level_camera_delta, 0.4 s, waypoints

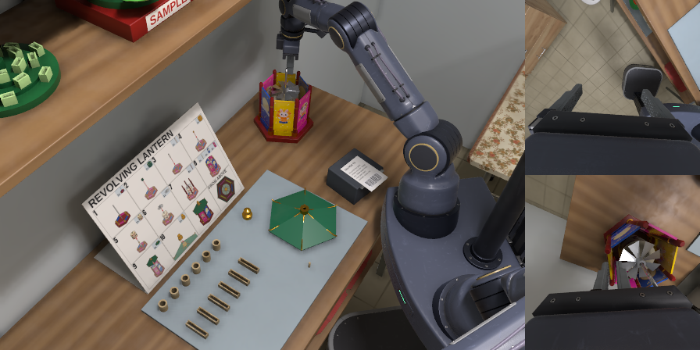R 98 1073 1363, 0 100 0, -9 0 -100, 13. L 198 883 222, 0 100 0, -15 0 99, 110. Base. Camera 1257, 1 76 65, 100 -1 0

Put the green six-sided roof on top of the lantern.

R536461425500507499527 L500500499500500500500 B500500500
